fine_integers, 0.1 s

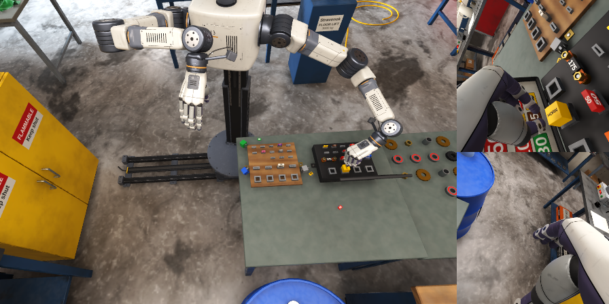R 521 18 1380, 0 0 -100, 100 0 0, 96, tips 15 -12 123, 21 106 124, 4 106 125, -13 107 122, -28 104 102. L 392 628 1002, 32 8 -95, -31 95 -3, 0, tips 15 -36 124, 16 -58 126, 7 -44 74, -10 -40 66, -22 -39 59. Base. Camera 1008 240 2019, -48 -14 -86, -22 98 -4
52057,1818,138008,-22218,-22199,-10,9600,1496,-1203,12307,2111,10564,12424,396,10632,12533,-1254,10667,12163,-2812,10436,10222,39202,62787,100155,-4525,27742,387,42,1485,-3561,12444,1581,-5843,12566,656,-4363,7387,-1024,-3999,6566,-2174,-3898,5942,0,0,0

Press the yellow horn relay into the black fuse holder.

52085,1878,138026,-22221,-22202,-4,9600,1492,-1200,12307,2112,10562,12425,393,10631,12533,-1256,10666,12164,-2813,10435,10224,39245,62761,100161,-7562,27595,-77,0,1491,-3576,12465,1582,-5872,12573,573,-4313,7323,-1036,-4000,6494,-2146,-3901,5944,2,0,1
